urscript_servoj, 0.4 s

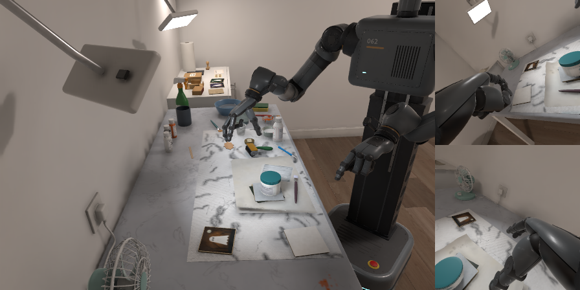R joints 0 35 -5 124 19 -78 60, 549 -306 185, 18 30 -94, 87 -50 0, 96, tips 17 -13 122, 29 106 124, 6 107 125, -13 40 67. L joints 87 61 -126 130 -7 -63 127, 499 79 147, 31 -6 -95, -93 16 -31, 0, tips 35 -78 94, 30 -110 121, 6 -40 65, -13 -38 59. Torso joints 669. Camera 1271 337 661, -60 -65 -47, -71 70 -6
servoj([0.0069, 0.6187, -0.0960, 2.1571, 0.3339, -1.3528, 1.0415]) # right
rq_move(0) # right
set_thumb([0.017, -0.013, 0.122]) # right
set_index([0.029, 0.106, 0.124]) # right
set_middle([0.006, 0.107, 0.125]) # right
set_ring([-0.013, 0.040, 0.067]) # right
servoj([1.5166, 1.0712, -2.1989, 2.2653, -0.1170, -1.0943, 2.2092]) # left
rq_move(255) # left
set_thumb([0.035, -0.078, 0.094]) # left
set_index([0.030, -0.110, 0.121]) # left
set_middle([0.006, -0.040, 0.065]) # left
set_ring([-0.013, -0.038, 0.059]) # left
set_torso([0.669])

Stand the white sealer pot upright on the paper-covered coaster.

halt
